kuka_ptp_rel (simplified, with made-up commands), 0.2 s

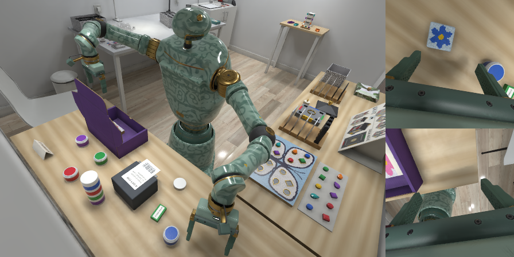R joints 130 57 -99 114 145 -117 96, 483 -262 951, 0 0 -100, 0 -100 0, 110. L joints 85 62 -52 69 93 -97 53, 648 558 871, 38 16 -91, 38 -92 0, 103. Torso joints 175. Base. Camera 885 620 1496, -61 -43 -66, -65 76 10

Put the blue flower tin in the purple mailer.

R: PTP_REL {A1 0.06, A2 0.09, A3 0.01, A4 0.13, A5 0.03, A6 -0.01, A7 0.05}
L: PTP_REL {A1 0.92, A2 -1.78, A3 0.96, A4 -7.12, A5 -1.48, A6 2.00, A7 -6.14}
